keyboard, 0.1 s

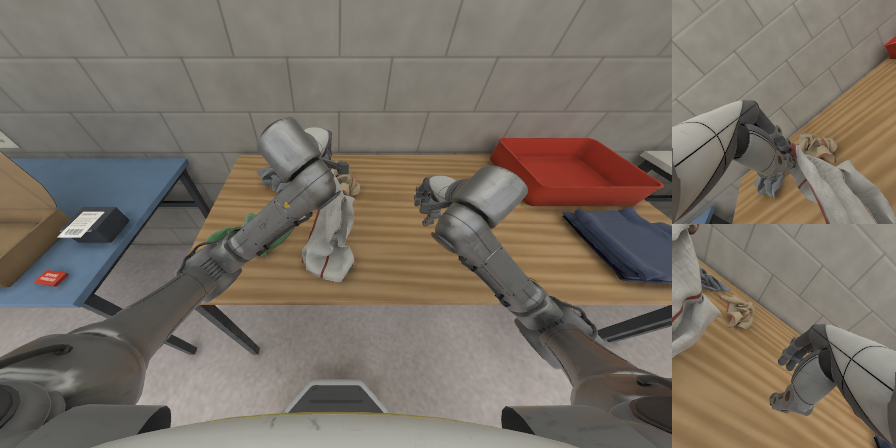R 228 421 412, 0 98 18, 1 -18 98, 45, tips 14 20 134, 25 81 135, 7 82 135, -11 82 132. L -29 337 492, 6 93 37, -16 38 -91, 0, tips 16 -38 135, 25 -53 135, 9 -55 137, -12 -51 131. Base. Head 0 49. Camera 622, 0 75 66, 100 0 0

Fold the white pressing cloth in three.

L> r15 w3 i1 e1
